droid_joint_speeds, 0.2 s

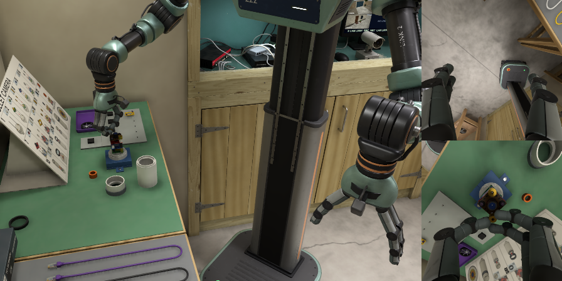R joints -17 42 102 40 -81 0, 349 -425 944, 3 1 -100, 99 14 3, 0, tips 0 -10 129, 12 12 131, -12 2 128. L joints 18 27 97 29 -114 93, 489 382 1089, 0 0 -100, 0 -100 0, 126, tips 0 75 145, 12 -74 147, -12 -74 147. Torso joints 931. Base. Camera 1096 472 1627, -70 -48 -53, -58 82 3

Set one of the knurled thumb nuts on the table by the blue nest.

[-0.08, 0.21, 0.22, 0.17, -0.05, 0.18, 1.00, 0.000, 0.000, 0.000, 0.000, 0.000, 0.000, 0.000, 0.000, 0.000, 0.00, 0.00, 0.00, 0.00, 0.00, 0.00, 0.00, 0.000, 0.000, 0.000, 0.000, 0.000, 0.000, 0.000, 0.000, 0.000, 0.000, 0.000, 0.000, 0.00]
